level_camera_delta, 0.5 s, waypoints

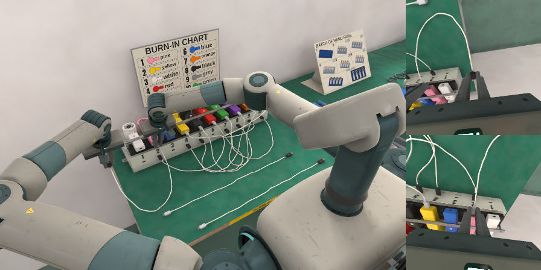R -228 729 876, -20 92 34, -87 -1 -49, 12. L -382 686 722, -20 92 34, -87 0 -49, 16. Base. Camera 1657, -3 62 78, 100 5 0

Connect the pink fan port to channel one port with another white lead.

R501489498500500499513 L501499499500500500484 B500500500
